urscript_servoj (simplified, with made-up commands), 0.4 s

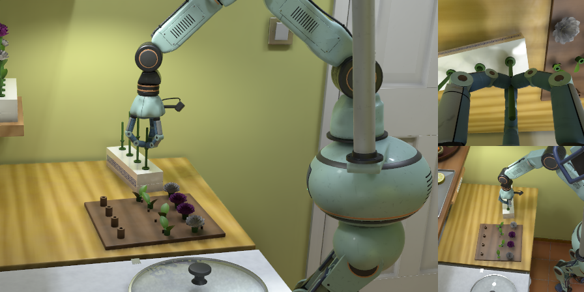R joints -21 38 91 -2 44 -73, 497 205 122, -1 2 -100, -10 100 2, 2, tips 0 -8 131, 8 4 131, -8 5 131. Torso joints 286. Base. Camera -255 1771 661, 31 -90 -29, -94 -34 6
servoj([-0.3727, 0.6572, 1.5906, -0.0412, 0.7757, -1.2679])
rq_move(252)
set_thumb([0.000, -0.008, 0.131])
set_index([0.008, 0.004, 0.131])
set_middle([-0.008, 0.005, 0.131])
set_torso([0.286])
set_base([0.000, 0.000, 0.0000])

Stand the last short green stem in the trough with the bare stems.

servoj([-0.3702, 0.7013, 1.5899, -0.0432, 0.7297, -1.2678])
rq_move(255)
set_thumb([0.000, 0.000, 0.125])
set_index([-0.005, -0.003, 0.121])
set_middle([0.004, -0.002, 0.121])
